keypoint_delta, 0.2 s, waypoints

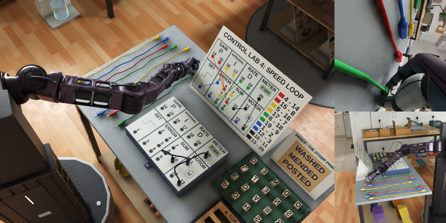R 148 1161 936, 82 57 1, -4 3 100, 5, tips 13 29 105, 12 56 107, 6 37 62, -8 34 55, -18 33 50. Base. Camera 1170, 1 85 53, 100 -1 0

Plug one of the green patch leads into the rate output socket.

R501502499499500503500500494t501510496i502486495m500499499r500500500l500500500 B500500500
